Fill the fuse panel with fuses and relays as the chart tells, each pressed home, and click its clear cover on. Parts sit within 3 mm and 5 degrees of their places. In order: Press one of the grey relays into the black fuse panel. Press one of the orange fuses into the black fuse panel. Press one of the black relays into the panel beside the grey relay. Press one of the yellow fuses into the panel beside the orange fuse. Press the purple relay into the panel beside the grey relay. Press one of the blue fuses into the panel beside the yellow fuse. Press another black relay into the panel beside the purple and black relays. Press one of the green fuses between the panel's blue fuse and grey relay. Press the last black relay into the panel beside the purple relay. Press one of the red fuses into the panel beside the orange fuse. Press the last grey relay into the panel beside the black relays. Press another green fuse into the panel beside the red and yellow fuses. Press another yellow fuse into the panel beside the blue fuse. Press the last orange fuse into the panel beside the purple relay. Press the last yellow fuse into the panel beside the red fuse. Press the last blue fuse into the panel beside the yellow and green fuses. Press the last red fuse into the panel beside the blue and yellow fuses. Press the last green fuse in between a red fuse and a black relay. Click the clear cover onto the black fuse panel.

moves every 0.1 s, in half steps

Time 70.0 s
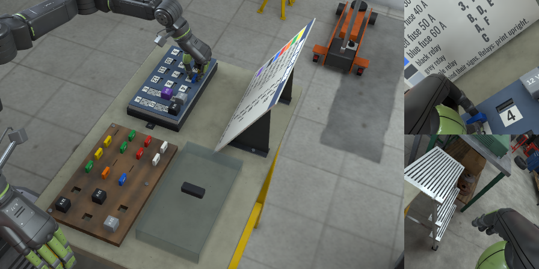C547 R442714374500600500589500455096t515488623i521606624m504606625r487607622l472604602e359709384 L512772564498600501406498535002t515466624i516443626m506455563r490457556l478459551e424735607

L496468499t500517500i499483499m500502504r500502503l500500503
L492454488i499479499m500501504l500501503
L476456464i499485500m500500506r500502507l501502506
L459466442t500504500i500495500m500500506r500500504l501501504
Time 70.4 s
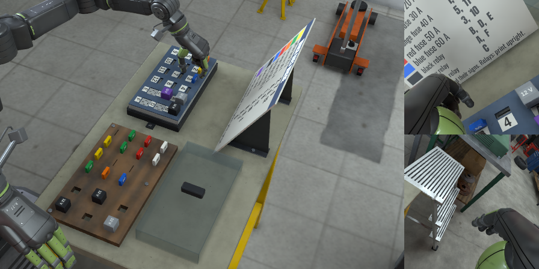C547 R442713374500600500589500455096t515488623i521606624m504606625r487607622l472604602e359709384 L509764559499600501406498535026t515481624i515424625m506456568r490459561l478460555e425734606

L446478424m500500506r500501503l500500503
L441488416500502500500i500501500m500501505r500500502l500500502
L438494413r500500502
L436496412r500500502
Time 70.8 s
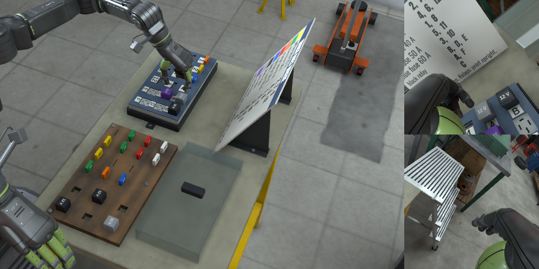C547 R442713374500600500589500455096t515488623i521606624m504606625r487607622l472604602e359709384 L496762540499600501406499535026t515482624i515425625m506457574r490459564l478460558e426734605

L438498413r500500502l501500501e518490481
L438498413e522484477
L438496413498502499500e529486466
L439498411l500500501
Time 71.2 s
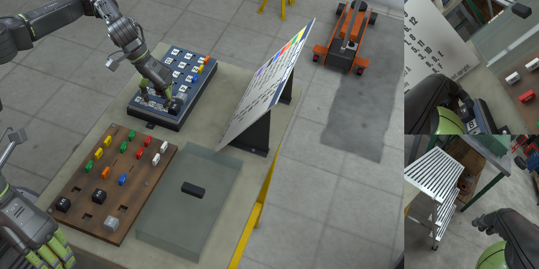C547 R442714374500600500589500455096t515488623i521606624m504606625r487607622l472604602e359709384 L483762521499600501407499536026t515482624i515425625m506457574r490459565l479460559e431731600

L439498411
L436498412
L437498414
L437498414
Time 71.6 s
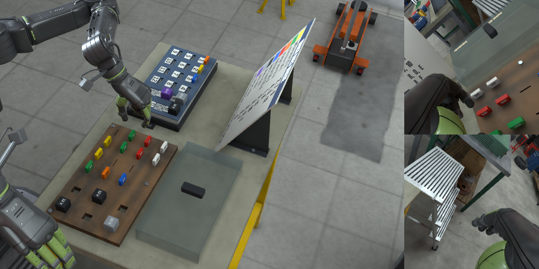C547 R442713374500600500589500455096t515488623i521606624m504606625r487607622l472604602e359709384 L469762501499600501407499536026t515482624i515425625m506457574r490459566l478461560e440729587

L438496413500502500500e537480418
L438496413e534480417
L438498413e529480406
L437498414e523480401
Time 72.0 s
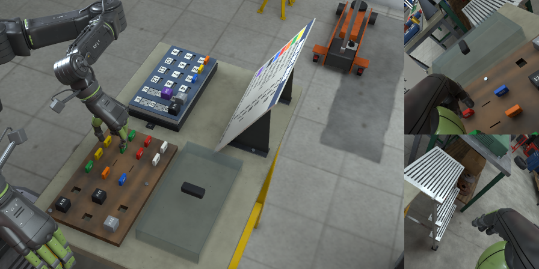C547 R442713374500600500589500455096t515488623i521606624m504606625r487607622l472604602e359709384 L456761482499600501407499537026t515482624i515425625m506457574r490459566l478461560e448725568

L437498414498502499500e515482398
L437498414e508482400
L437498414
L439500415
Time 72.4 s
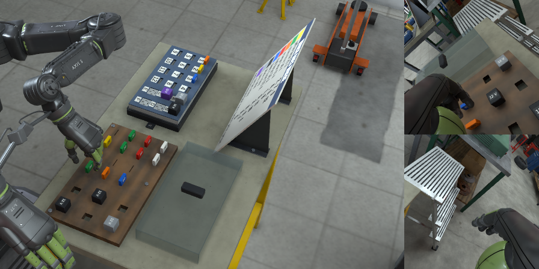C547 R442714374500600500589500455096t515488623i521606624m504606625r487607622l472604602e358709384 L442762462500600500407500538026t515482624i515425625m506457574r490459566l478461560e450720545

L439504415
L442512420
L456528439
L472538463498502499500
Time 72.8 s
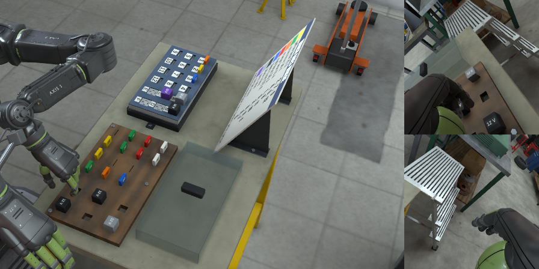C547 R442714374500600500589500455096t515488623i521606624m504606625r487607622l472604602e358709384 L432766446500600501407500538026t515482624i515425625m506457574r490459566l478461560e446721524

L488536487e497514481
L496526499
L499512504
hold
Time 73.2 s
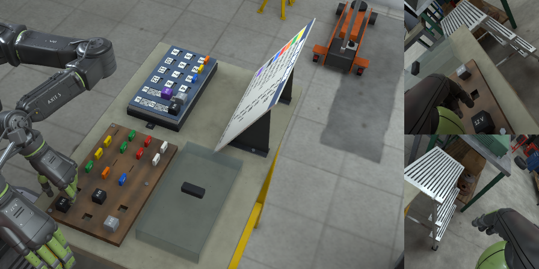C547 R442714374500600500589500455096t515488623i521606624m504606625r487607622l472604602e358709384 L431771445500600500408500538026t515482624i515425625m506457574r490459566l478461560e446723521

hold
hold
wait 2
L501498503
L502498505
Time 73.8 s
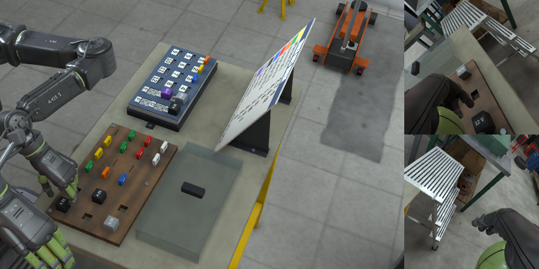C547 R442714374500600500589500455096t515488623i521606624m504606625r487607622l472604602e358709383 L431771445500600500408500538026t515482624i515425625m506457574r490459566l478461560e446724521

hold
hold
hold
L499518502t500495500i500504500
L499534502
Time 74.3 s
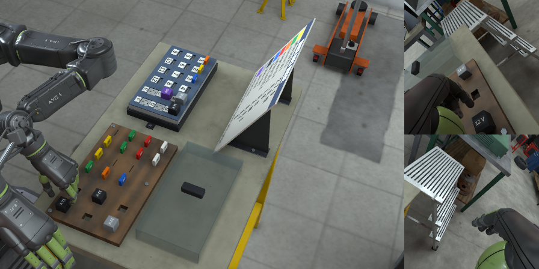C547 R442714374500600500589500455096t515488623i521606624m504606625r487607622l472604602e358709383 L431773445500600500408500538025t515481624i515426625m506457574r490459566l478461560e447725522

L497530503t500495500i500504500
L499518504t500496500i500504500
L499508504t500496500i500504500
Lt500496500i500504500
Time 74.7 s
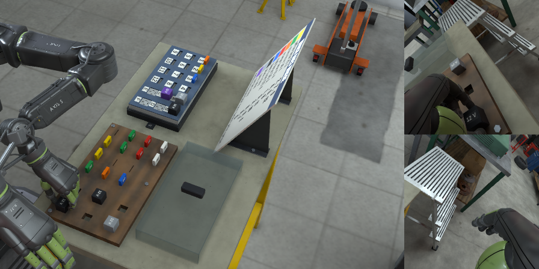C547 R442714374500600500589500455096t515488623i521606624m504606625r487607622l472604602e358709383 L431778445500600500408500538016t515475624i515431625m506457574r490459566l478461560e447728522

Lt500496500i500504500
Lt500496500i500504500
Lt500497499i500503499
Lt500489497i501511497m500500498r500500498l501500498
Lt502481494i503518494m500500497r500500497
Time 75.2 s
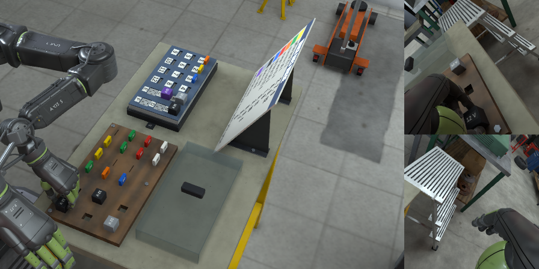C547 R442714374500600500589500455096t515488623i521606624m504606625r487607622l472604602e358709383 L431778445500600500408500538012t515472624i515433625m506457573r490459565l479461559e447728522

L499494502t502480494i503520494m500500497l501500497
L499478502t502479494m500500497r500500497
L499460502m500500497r500500497l500500498
L503442508m500500497l500500498
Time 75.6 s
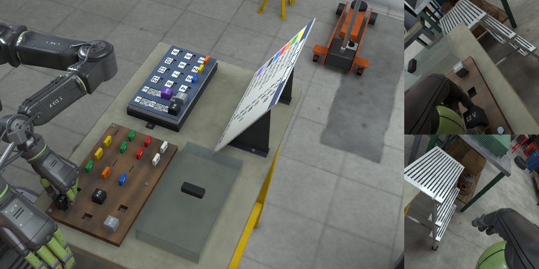C547 R442714374500600500589500455096t515488623i521606624m504606625r487607622l472604602e358709383 L431774445500600500408500538011t515471624i515434625m507456569r490459562l479460556e447725522

L510428519i503520493m500500497r500500497l500500498e498458521
L526430543
L540440566m500500497r500499497l500499498
L551462583
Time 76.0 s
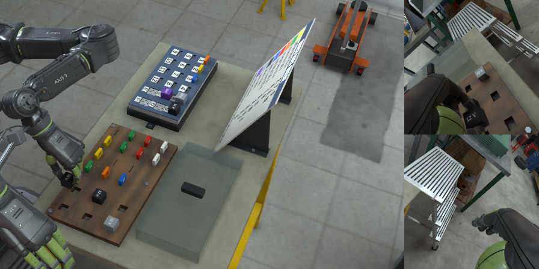C547 R442714374500600500589500455096t515488623i521606624m504606625r487607622l472604602e358709384 L436760454500600500408500538011t515471624i515434625m507456566r490459559l479460554e448718532

L556484591
L558496592t502480493m500499498r500499498l500499498
L556498591e498514607
L556498591e490514610
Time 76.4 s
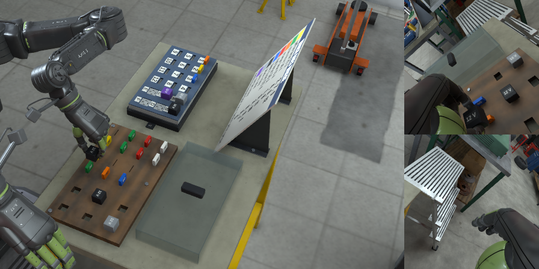C547 R442714374500600500589500455096t515488623i521606624m504606625r487607622l472604602e358709384 L449758474500600500408500538011t515471624i515434625m507456564r490458556l478459552e450721556

L555498593e483520607
L555498593e475520600
L556498591e468520595
L558498592e463520586
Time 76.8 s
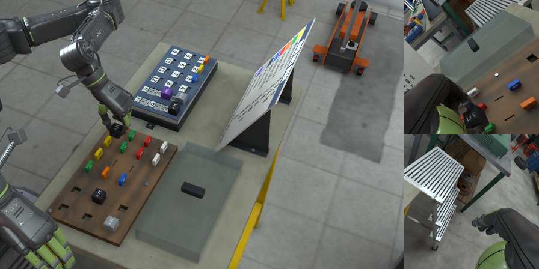C547 R442714374500600500589500455096t515488623i521606624m504606625r487607622l472604602e358709384 L462758494500600499408500538011t515471624i515434625m507455563r490458556l478459551e444725579

L558498592e459524585
L556498591e457520575
L556500591e454514566
L557500590
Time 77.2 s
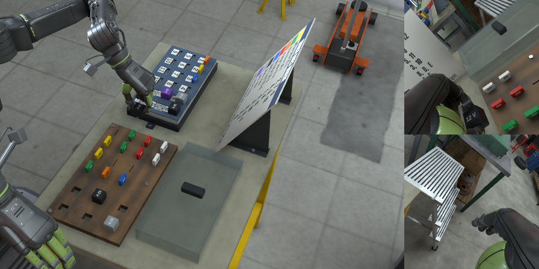C547 R442714374500600500589500455096t515488623i521606624m504606625r487607622l472604602e359709384 L475758515500600499408500538011t515471624i515434625m507455563r490458556l478459551e434730596

L555500589
L546506574
L532516554503498499500
L518520531
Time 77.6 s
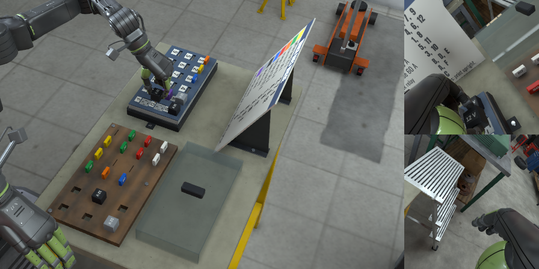C547 R442713374500600500589500455096t515488623i521606624m504606625r487607622l472604602e359709384 L485760531500600500407500538011t515471624i515434625m507455563r490458556l478459551e427733605

L506520513
L499512504
hold
hold
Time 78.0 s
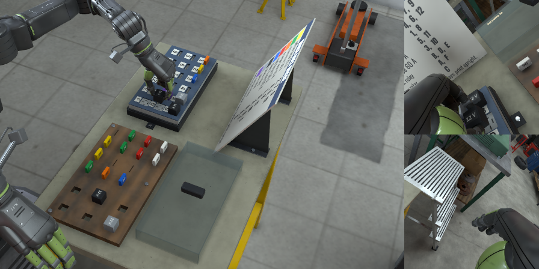C547 R442713374500600500589500455096t515488623i521606624m504606625r487607622l472604602e359709384 L486763533500600500407500538011t515471624i515434625m507455563r490458556l478459551e426734606

hold
hold
L497496497
L498496495
L497496497
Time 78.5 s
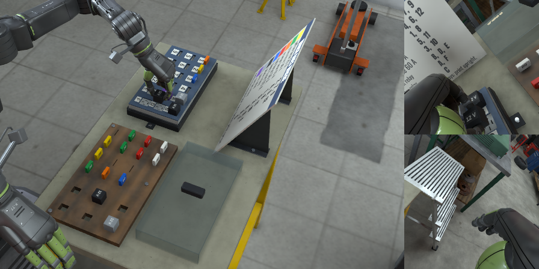C547 R442713374500600500589500455096t515488623i521606624m504606625r487607622l472604602e359709384 L486763532500600500407500538011t515471624i515434625m507455563r490458556l478459551e426734606

hold
hold
L499506502
L499516502t503471488i505529488r499499500
L497522501t504466485i506534485
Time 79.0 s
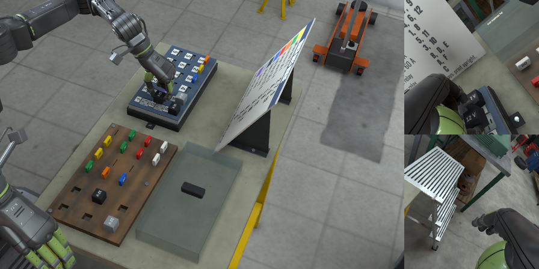C547 R442713374500600500589500455096t515488623i521606624m504606625r487607622l472604602e359709384 L486765533500600500407500538011t515471624i515434625m507455563r490458556l478459551e426734606

L497524501498502499500t504464484i507535484
L497526501
L497530501500500500500
L497534501
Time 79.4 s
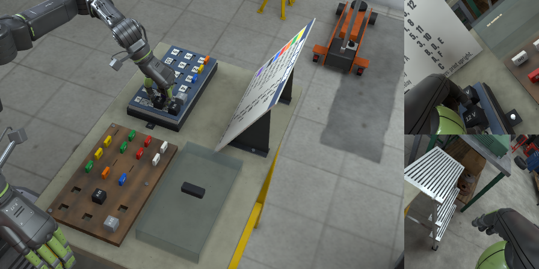C547 R442713374500600500589500455096t515488623i521606624m504606625r487607622l472604602e359709384 L486770532501600499408501538010t515470624i515434625m507455563r490457556l478459551e424736607

L495542502
L496542505
L497532503
L499518502
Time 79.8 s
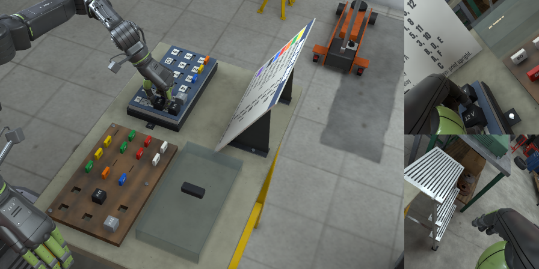C547 R441713374500600500589500455096t515488623i521606624m504606625r487607622l472604602e359709384 L486772533503600499408503538010t515469624i515433625m507455563r490457556l478459551e424736608

L499506502
L497504501
L497504501
hold
hold
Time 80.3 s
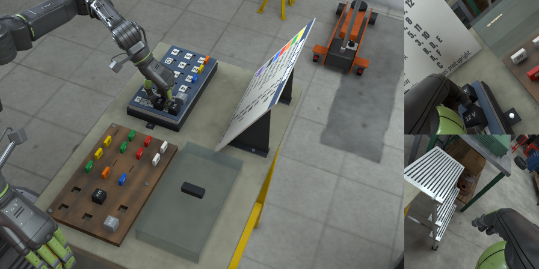C547 R442713374500600500589500455096t515488623i521606624m504606625r487607622l472604602e359709384 L486772533501600499408501538010t515470624i515434625m507455563r490457556l478459551e424736607

L497502501t502481494i503519494
L497498501t500501500i500501500
L498494499t500502500i500498500
L498486499t500504500i500496500
L494470498t500507500i500494500m500501503r500501502l500501501
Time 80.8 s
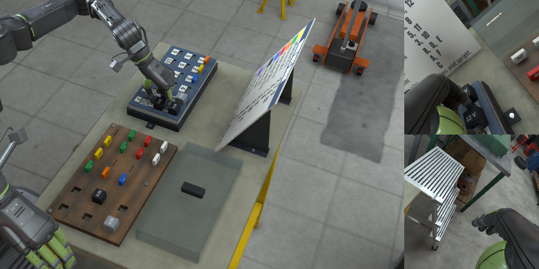C547 R442714374500600500589500455096t515488623i521606624m504606625r487607622l472604602e359709384 L486771533500600500408500538014t515472624i515431625m507455563r490457556l478459551e424736607

L491456490t500507500i500495500m500500506r500501504l500501504
L474458468t500504500i500498500m500501507l500501503e514482486
L457468446i500502500m500500506r500501506l501501506
L444480430m500500505l501501504
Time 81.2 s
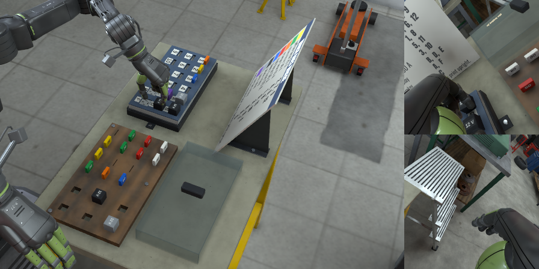C547 R442713374500600500589500455096t515488623i521606624m504606625r487607622l472604602e359709384 L481763526500600500408500538021t515478624i515427625m507457570r490459561l478460555e428733604

L437492421m500500502r500501505l501501504
L436494418m499500502
L435496420
L433498419m500500502
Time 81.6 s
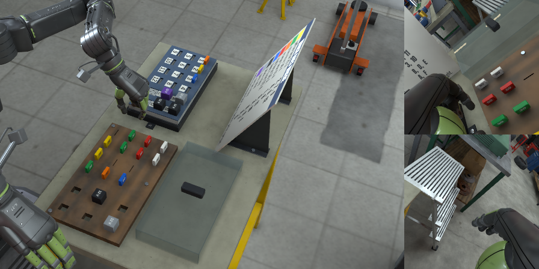C547 R442714374500600500589500455096t515488623i521606624m504606625r487607622l472604602e359709384 L467762508500600500408500538021t515478624i515429625m506457573r490460565l479461559e437730593

L435498420m500500501e543478427
L436498418e541476415
L435498420e537478409
L435506420e533484403
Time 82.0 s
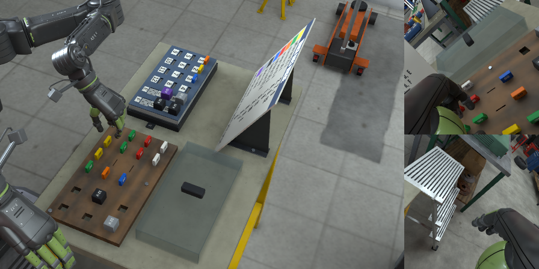C547 R442714374500600500589500455096t515488623i521606624m504606625r487607622l472604602e359709384 L453762490500600500408500538020t515478624i515429625m506457574r490460565l479461559e446726574

L439512426e525490405
L453526445e517500427
L469538464
L484536485
